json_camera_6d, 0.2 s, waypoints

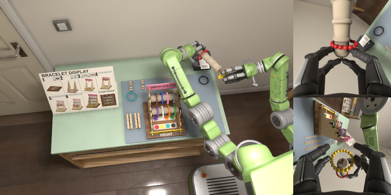R 406 -102 1256, -89 27 37, -41 -11 -91, 60, tips 19 -38 147, 18 38 147, -18 40 147, -18 -40 146. L 280 -254 1322, 69 -25 68, -41 64 65, 29, tips 19 21 147, 18 -24 146, -18 -10 144, -18 8 144. Base. Camera 1474, 1 -42 -91
{"right": {"position": [0.406, -0.102, 1.256], "rotation": [0.205, 0.955, -0.213, -0.407, -0.114, -0.906], "gripper": 0.060, "thumb": [0.019, -0.038, 0.147], "index": [0.018, 0.038, 0.147], "middle": [-0.018, 0.040, 0.147], "ring": [-0.018, -0.040, 0.146]}, "left": {"position": [0.280, -0.254, 1.322], "rotation": [0.596, 0.731, -0.334, -0.413, 0.635, 0.653], "gripper": 0.029, "thumb": [0.019, 0.021, 0.147], "index": [0.018, -0.024, 0.146], "middle": [-0.018, -0.010, 0.144], "ring": [-0.018, 0.008, 0.144]}, "base": [0.000, 0.000, 0.000]}

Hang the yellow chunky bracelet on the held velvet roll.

{"right": {"position": [0.385, -0.125, 1.268], "rotation": [0.197, 0.961, -0.193, -0.403, -0.100, -0.910], "gripper": 0.060, "thumb": [0.019, -0.038, 0.146], "index": [0.018, 0.038, 0.147], "middle": [-0.018, 0.025, 0.145], "ring": [-0.018, -0.025, 0.144]}, "left": {"position": [0.279, -0.254, 1.322], "rotation": [0.596, 0.729, -0.337, -0.411, 0.637, 0.652], "gripper": 0.014, "thumb": [0.019, -0.003, 0.136], "index": [0.018, 0.009, 0.131], "middle": [-0.018, 0.005, 0.137], "ring": [-0.018, -0.004, 0.138]}, "base": [0.000, 0.000, 0.000]}
